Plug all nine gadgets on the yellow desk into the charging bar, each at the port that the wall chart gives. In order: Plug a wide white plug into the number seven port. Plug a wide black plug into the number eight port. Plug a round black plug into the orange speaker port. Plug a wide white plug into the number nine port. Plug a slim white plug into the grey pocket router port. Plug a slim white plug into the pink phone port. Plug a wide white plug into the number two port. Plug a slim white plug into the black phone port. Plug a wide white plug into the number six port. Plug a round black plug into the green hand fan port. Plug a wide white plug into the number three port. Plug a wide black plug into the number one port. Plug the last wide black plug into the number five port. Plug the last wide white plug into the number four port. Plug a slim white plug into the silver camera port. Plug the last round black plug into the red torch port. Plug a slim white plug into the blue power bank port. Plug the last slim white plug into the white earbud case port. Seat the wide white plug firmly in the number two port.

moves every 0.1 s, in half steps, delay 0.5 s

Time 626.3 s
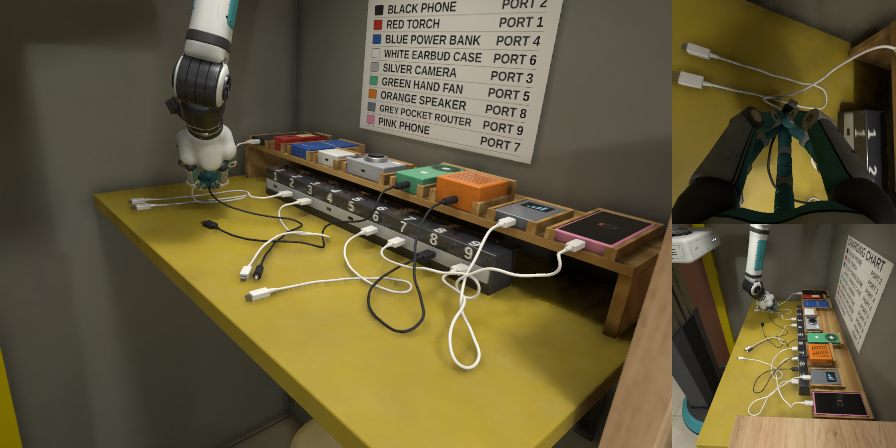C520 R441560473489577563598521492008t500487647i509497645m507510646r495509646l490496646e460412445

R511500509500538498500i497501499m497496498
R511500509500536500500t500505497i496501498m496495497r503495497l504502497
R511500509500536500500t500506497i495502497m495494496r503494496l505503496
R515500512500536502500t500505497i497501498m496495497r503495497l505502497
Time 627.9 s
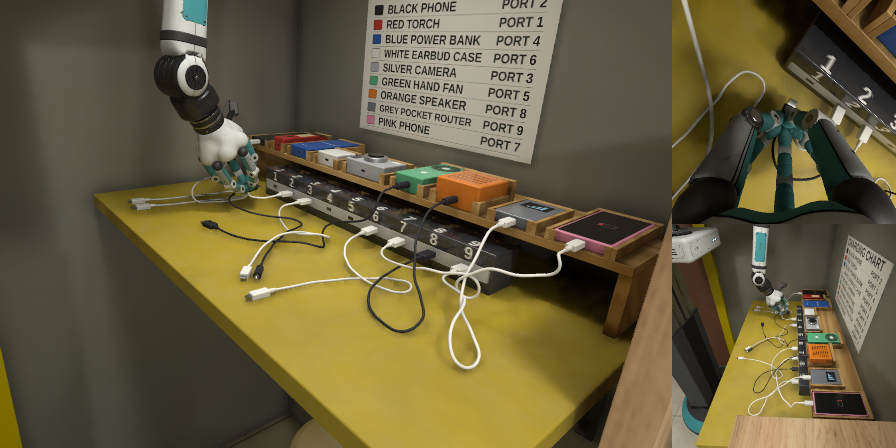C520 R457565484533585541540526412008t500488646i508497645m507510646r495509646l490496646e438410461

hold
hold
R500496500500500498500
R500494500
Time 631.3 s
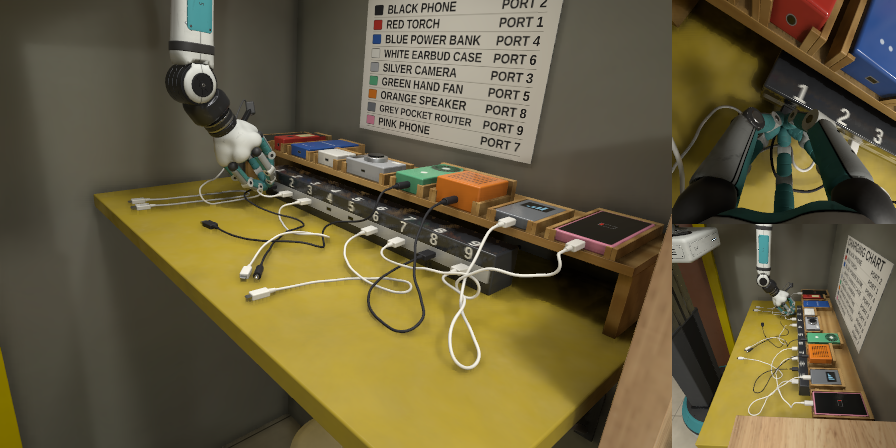C520 R465564490545578544536529411007t500489646i507498644m506510646r493510647l487496647e437414462

R500498500
R498498498t500507495i492502495m494490493r508489491l513504492
Rt500500499i501499500m499497498r501497497l504502497
Rt500495501i507497503m503502501r497502500l497500500
Rt500495501i508497503m503503501r497503501l497500501
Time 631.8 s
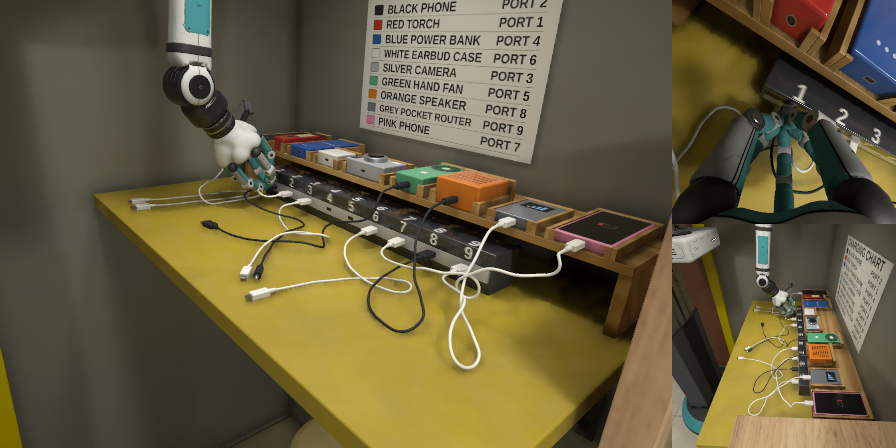C520 R465564490546577544536529411007t500490646i507498644m506510646r493510647l487496647e437414463

Rl497500501
R498498498502500500500r498502501
R496498496t500497500i504498500m502503500r496504500l496499500
R497496494t500499500i502499500m501501500r497503500l498499500
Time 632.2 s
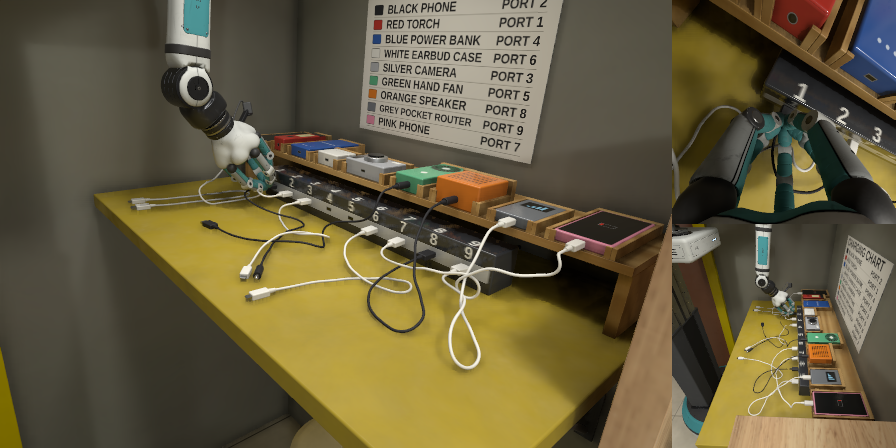C520 R465564490547576545536530412008t500489646i508498644m507510646r494510646l488496646e436415463

R493494493498502498500t500496500i504498500m503504500r495505500l496498500
R489490491496504498500t500498500i502500500m501501500r499502500l499499500
R484484484494506497500t500495500i504499500m503504500r498503500l496499500
R478478479491508495500t500498500i502500500m501501500r500501500l498500500
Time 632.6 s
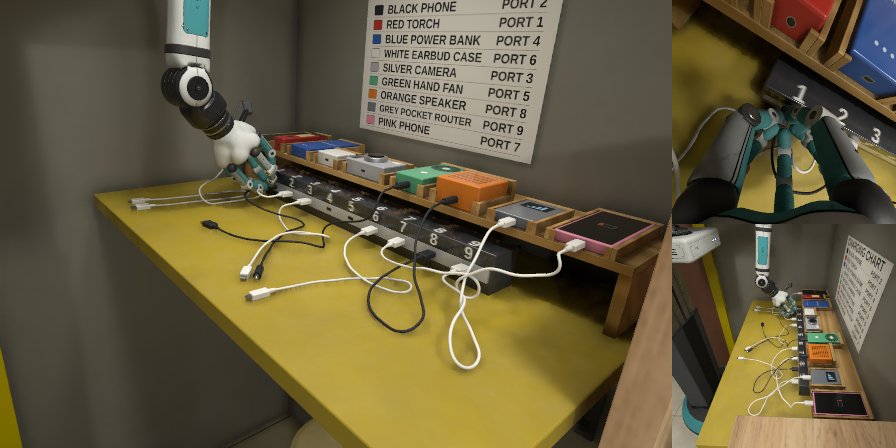C520 R465564490547576545536531412015t500484647i515495647m509513647r492512647l485495647e436415463

R472466477489510493500t500496500i505498500m503504500r498503500l495499500
R471460475491510495500t500497500r498503500
R482474478494502497500t500497500l497499500
R494492483498490498500
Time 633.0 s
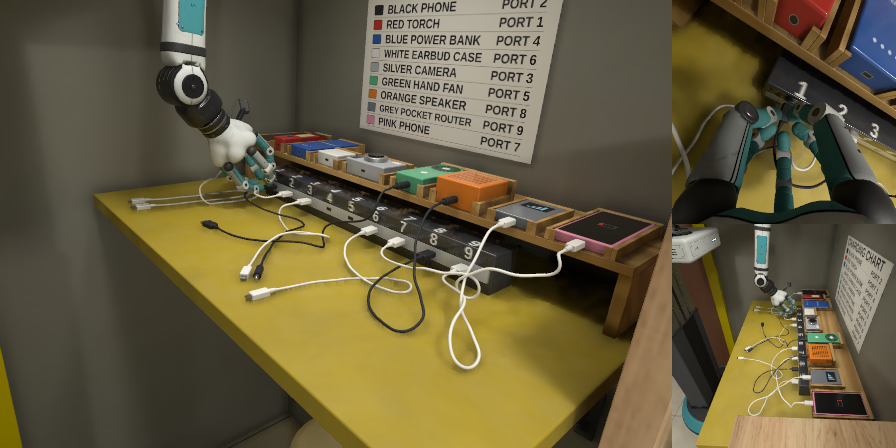C520 R463563489549576543534528411023t500481646i518494647m511515646r488516646l482494647e433413464

R500500480498478498500
R499502472500470500500
R498502468500466500500
R498502468500464500500
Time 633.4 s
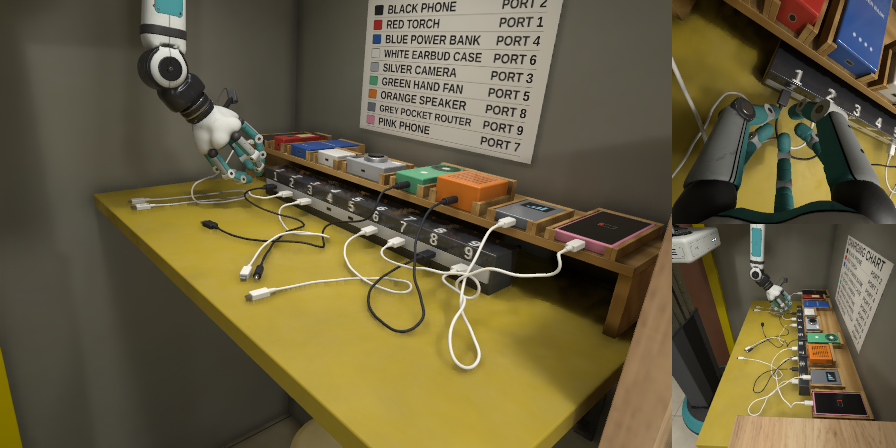C520 R457556484554577534530521407031t500477646i522493646m514519646r486519646l478493646e425406465

R497500470502464500500
R497500470502464502500
R497500470500464502500
R498500468500464500500
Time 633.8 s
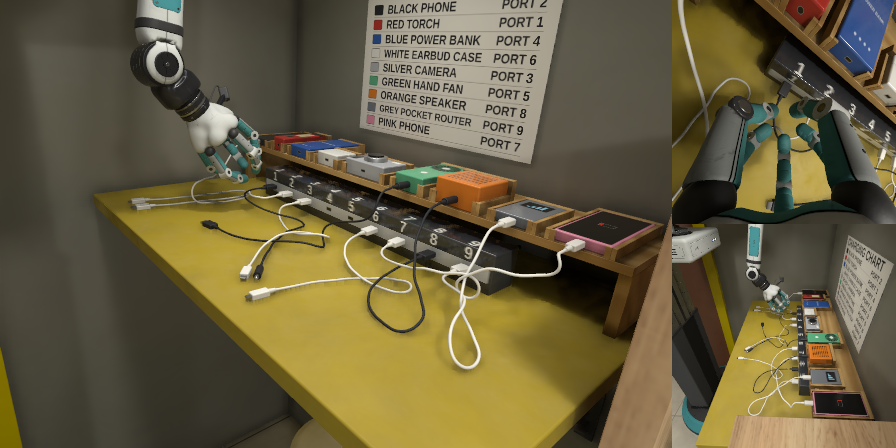C520 R457556479548577543546519413033t500476646i523492647m514520646r486520646l477493647e433407462

R497500470502464500500
R497500470502464500500
R500498468500464500500
R500498468500464502500
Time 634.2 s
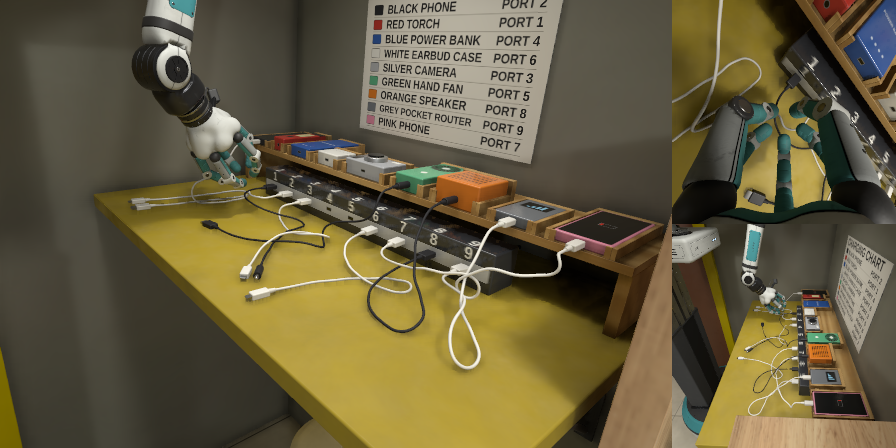C520 R456557474534577554568519429033t500476646i523492647m514520646r486520646l477493647e447409454

R499498470500462502500
R497498472500462500500
R497498472500464500500
R499498472500464502500
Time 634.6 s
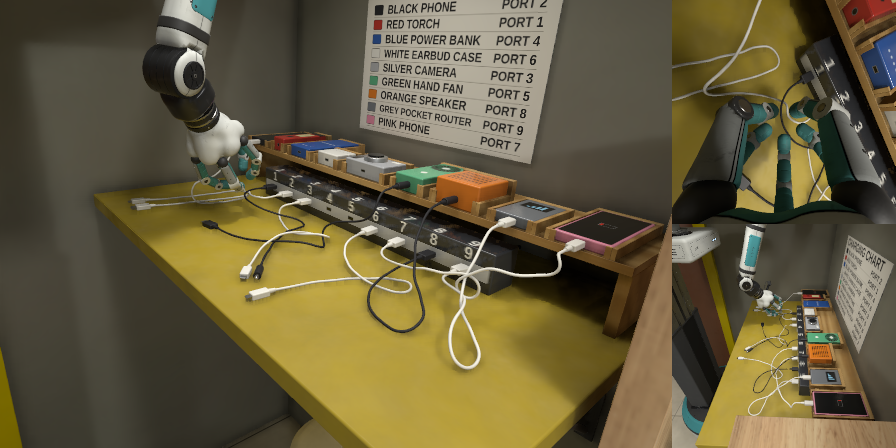C520 R455557467519577562585519450033t500476646i523492647m514520646r486520646l477493647e461410443

R499498470500464502500
R497498470500464500500
R497500472500464500500
R497500473500464500500
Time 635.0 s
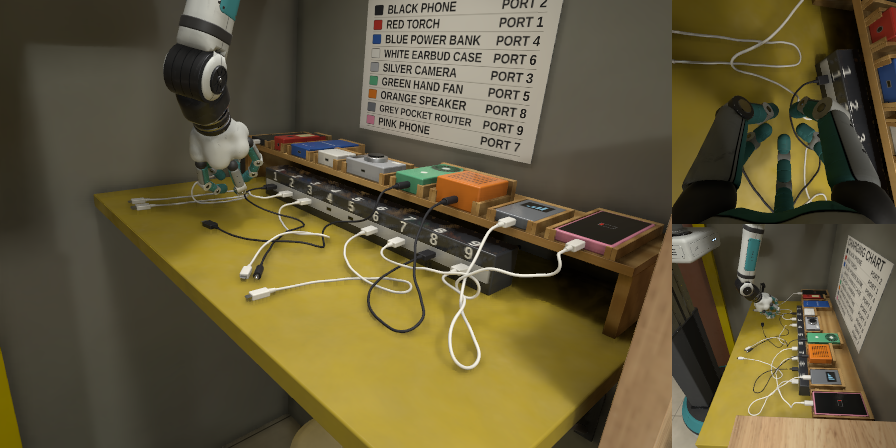C520 R454557461501577564595519476033t500476646i523492647m514520646r486520646l477493647e470409430

R497502472500464500500
R497506472500464502500
R497512473500464502500
R497518473500464500500
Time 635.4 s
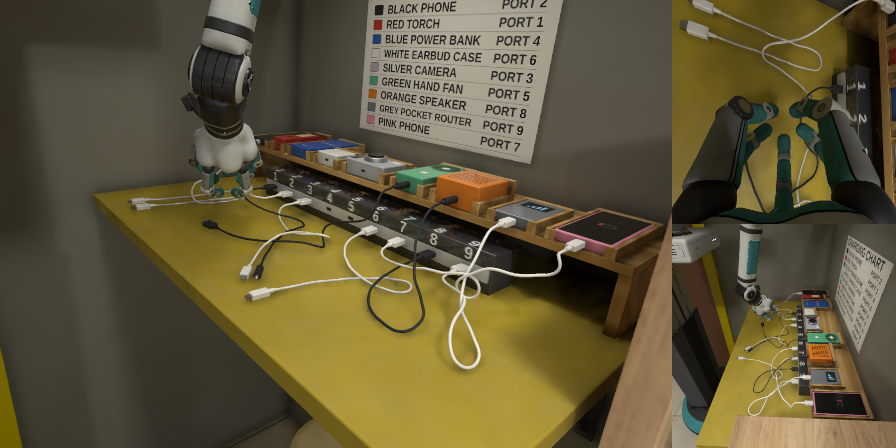C520 R453557455483577562598519503033t500476646i523492647m514520646r486520646l477493647e475408420

R495518473500466500500
R497516475500468500500
R496514479498474500500
R498508486498482500500
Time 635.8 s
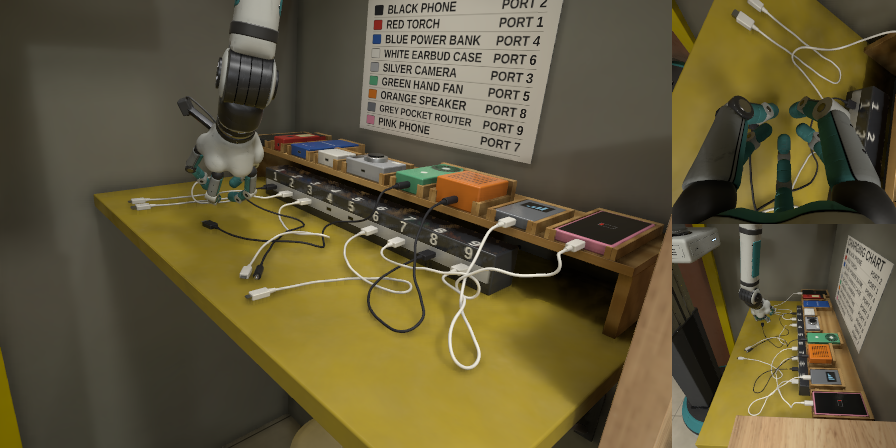C520 R452558449466576555593520530033t500476646i523492647m514520646r486520646l477493647e478409416

R499502492
R498500498500498500500
hold
hold
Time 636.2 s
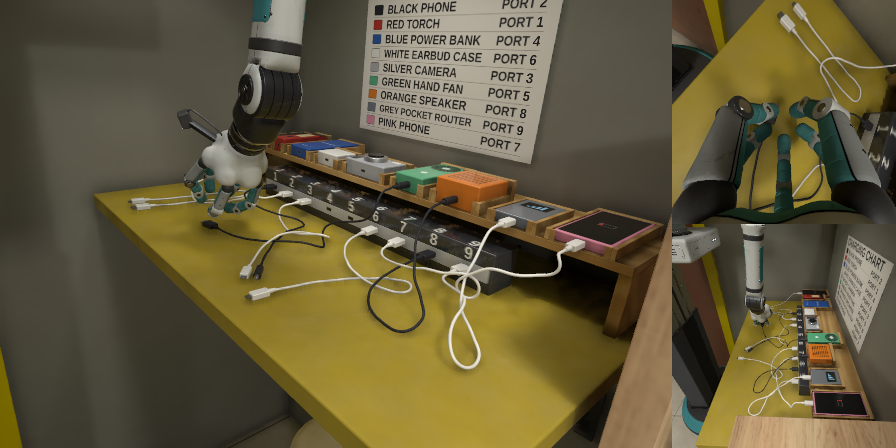C520 R451562443454576545583520552033t500476646i523492647m514520646r486520646l477493647e479413414

hold
hold
R496502502
R494508503500498500500
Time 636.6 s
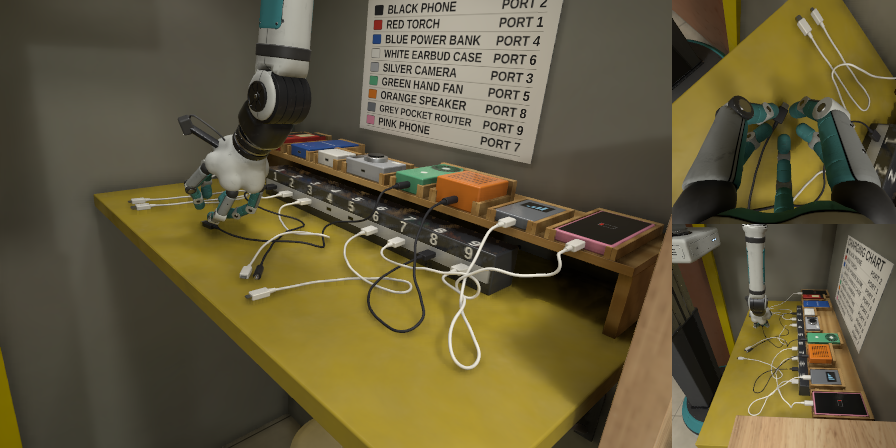C520 R451563442451577542580520557033t500476646i523492647m514520646r486520646l477493647e479413415

R493514507
R493518509500498500500
R493518507500498500500
R496518504
R498512500
R500508496t500502500i499501500m499499500r501499500l502500500
